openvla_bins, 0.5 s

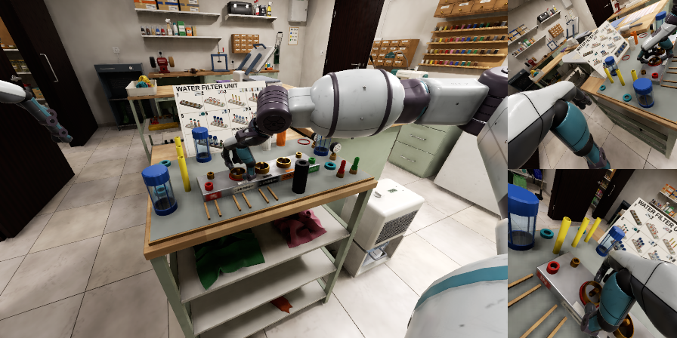R -48 15 625, 0 85 52, -67 -39 63, 31, tips 24 23 136, 24 93 138, 9 56 79. L -445 -39 379, 1 85 53, -14 53 -84, 119, tips 21 14 152, 30 -130 154, 6 -130 154. Camera 391, 0 -85 -52

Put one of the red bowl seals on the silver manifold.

128 128 128 128 128 128 81 126 125 133 127 131 133 128 127 134 128 128 128 128 128 128 255 128 128 128 128 128 128 128 128 128
